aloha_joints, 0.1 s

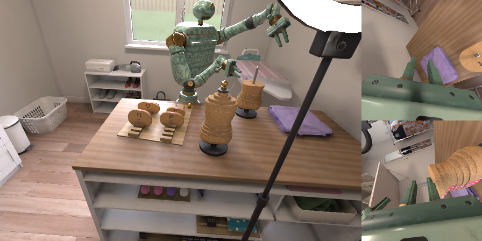R joints 38 3 -61 116 -11 -119 11, 505 -46 1065, 96 -26 -12, -10 11 -99, 25. L joints 124 8 -97 52 115 -73 148, 696 19 1286, 66 -27 -70, -71 7 -70, 29. Torso joints 332. Base. Camera 1149 -1145 1443, -62 57 -53, 66 75 5
[2.171, 0.134, -1.695, 0.908, 2.007, -1.268, 2.576, 0.26, 0.659, 0.058, -1.062, 2.028, -0.191, -2.078, 0.198, 0.23, 0.332, 0.000, 0.000, 0.000]

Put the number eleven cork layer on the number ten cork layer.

[2.170, 0.132, -1.695, 0.906, 2.008, -1.269, 2.575, 0.26, 0.590, 0.149, -0.879, 2.205, -0.006, -2.060, 0.134, 0.23, 0.332, 0.000, 0.000, 0.000]
